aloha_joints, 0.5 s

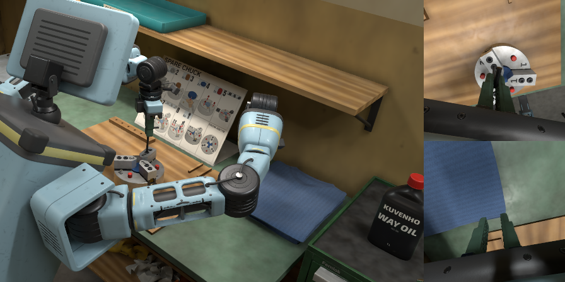R joints 131 42 -83 73 -87 106 -58, 600 -322 162, 0 -1 -100, -100 0 0, 22. L joints 143 12 -91 88 112 -94 48, 481 3 185, 0 0 -100, -46 -89 0, 6. Torso joints 354. Base. Camera -377 -901 893, 69 52 -50, 65 -75 11
[2.495, 0.214, -1.591, 1.532, 1.948, -1.646, 0.845, 0.05, 2.288, 0.735, -1.446, 1.282, -1.514, 1.848, -1.012, 0.20, 0.354, 0.000, 0.000, 0.000]

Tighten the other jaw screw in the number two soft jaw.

[2.403, 0.209, -1.470, 1.544, 1.857, -1.735, -0.270, 0.00, 2.288, 0.734, -1.446, 1.282, -1.514, 1.848, -1.013, 0.20, 0.353, 0.000, 0.000, 0.000]
